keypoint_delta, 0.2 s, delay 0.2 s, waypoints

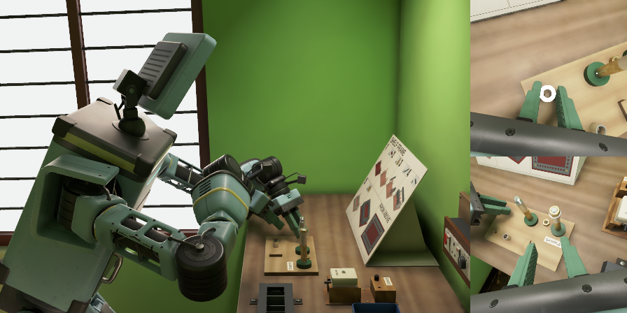R 78 514 1337, 59 73 34, 50 1 -87, 35. L 169 625 1534, 45 82 -36, -61 -1 -79, 22. Base. Camera 662, -1 25 97, 100 4 0

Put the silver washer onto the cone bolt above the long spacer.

R499501501503499499502499498 L494459491512501516486500481 B499500500
